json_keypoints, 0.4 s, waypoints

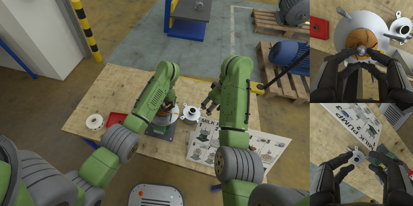R 498 -229 1064, 0 0 -100, -56 83 0, 36, tips 18 -26 147, 18 26 147, -18 26 147, -18 -26 146. L 519 -2 1005, 0 0 -100, 17 -98 0, 19, tips 19 18 146, 18 -17 146, -18 -6 142, -18 5 142. Base. Head 6 56. Camera 105 6 1654, 56 5 -83, 10 -100 0
{"right": {"points": [498.3, -229.4, 1184.4, 513.8, -252.2, 1064.3, 482.2, -205.8, 1064.5], "thumb": [18.3, -26.4, 146.6], "index": [18.4, 25.8, 146.6], "middle": [-18.4, 25.7, 146.5], "ring": [-18.4, -25.9, 146.3]}, "left": {"points": [518.9, -1.8, 1124.5, 522.2, -20.9, 1004.5, 515.5, 17.1, 1004.5], "thumb": [19.2, 17.6, 145.9], "index": [18.4, -17.0, 145.8], "middle": [-18.4, -5.6, 141.8], "ring": [-18.4, 5.4, 141.7]}, "base": [0.0, 0.0, 0.000], "head": [0.097, 0.975]}

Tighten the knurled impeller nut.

{"right": {"points": [498.4, -229.2, 1184.4, 514.0, -252.1, 1064.3, 482.2, -205.6, 1064.5], "thumb": [18.3, -26.6, 146.6], "middle": [-18.4, 25.8, 146.5], "ring": [-18.4, -25.2, 145.9]}, "left": {"points": [522.8, 12.1, 1124.6, 515.1, 2.7, 1004.6, 529.8, 21.6, 1004.6], "thumb": [18.8, 1.3, 139.2], "index": [18.4, 6.8, 135.1], "middle": [-18.4, 5.7, 136.5], "ring": [-18.4, -5.3, 136.5]}, "base": [-0.1, 0.1, 0.000]}
